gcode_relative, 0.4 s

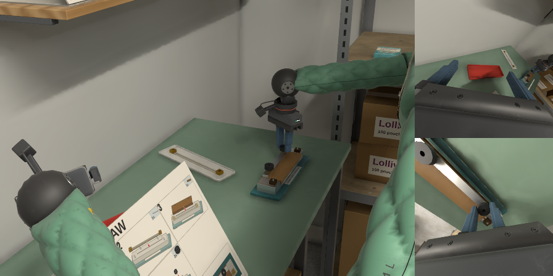R 541 -505 891, 0 0 -100, 85 -52 0, 27. L 719 269 1129, 58 -72 -38, -70 -68 22, 110. Base. Camera 116 865 1584, 41 -81 -42, -90 -44 -3

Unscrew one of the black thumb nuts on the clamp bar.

T1 G91 G1 X-0.5 Y0.0 Z0.2 A0.3 B0.3 C12.8 S21.8
